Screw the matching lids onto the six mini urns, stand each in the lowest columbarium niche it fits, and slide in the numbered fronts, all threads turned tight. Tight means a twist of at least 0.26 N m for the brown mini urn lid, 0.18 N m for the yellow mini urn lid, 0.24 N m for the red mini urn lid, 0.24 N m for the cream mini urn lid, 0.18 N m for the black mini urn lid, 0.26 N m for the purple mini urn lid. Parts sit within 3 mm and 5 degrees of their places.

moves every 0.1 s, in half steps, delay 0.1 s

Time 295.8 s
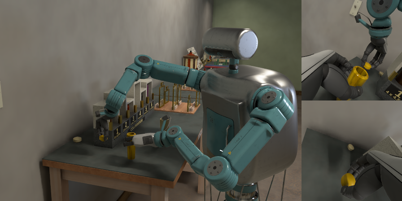C515 R451630590500600500439500579031t515523624i522569625m504569626e495555632 L484630578452537580586500551034t515478624i521428625m504429625e564625490

R510484497500462500500e509478528 L499500498500504500500
R510484497500462500500e508488534 L499500498500506500500
R509484496500460500500t502515496e507504542 L500500500500506500500t502485497
R508486497500462500500e507510545 L499502498500508500500
R509488498500462500500e510500543 L497500500500508500500
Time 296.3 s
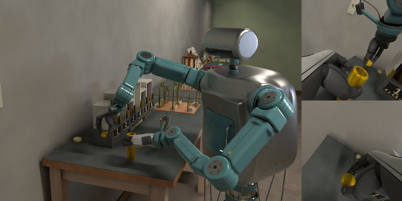C515 R453626590500600500417500555031t515523624i522569625m504569626e497553639 L484630578456537582588500548034t515478624i521428625m504429625e563624488

R509488498500462500500e512494539 L499500498500508500500
R510488497500460500500e514494537 L500500500500506500500
R509488496499460498500e515494539 L499502498500506500500
R508490497499462498500 L497502500500506500500
R508490497500462500500 L499500498500506500500
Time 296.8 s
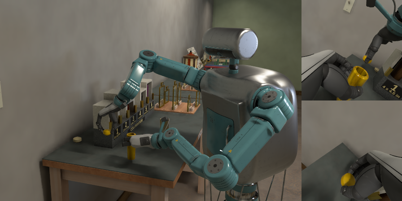C515 R456623589500600500402500519031t516523624i522569625m504569626e500552651 L484631577462537585591500541034t515478624i521428625m504429625e563621486

R510490497500462500500
R510490497500462500500 L500500500500504500500
R509492498498462501500
R509492496500460500500 L498502501500504500500
R509492496499460498500e516498528 L500504500
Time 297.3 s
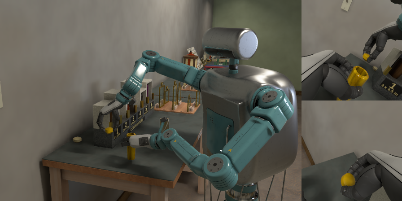C515 R458621588500600500401500483031t516523624i522569625m504569626e504553660 L484631578465537586593500538034t515478624i521428625m504429625e562620485

R510494497499460498500 L499504498
R509494498500462500500 L500506500
R509494498500462500500 L500508500
R509494496500462500500e510518523 L500510500t503484497i499511497
R510494497500460500500e510520523 L500508500
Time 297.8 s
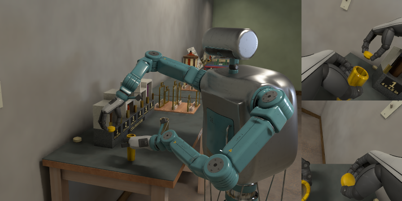C515 R461619587500600500413500450031t516523624i522569625m504569626e507555667 L484633577465537586593500537034t515478624i521428625m504429625e563621485

R509496498500460500500 L500508500
R508494497500460500500 L500506500
R509496496500462500500
R510496497500462500500 L500502500
R510496497500460500500
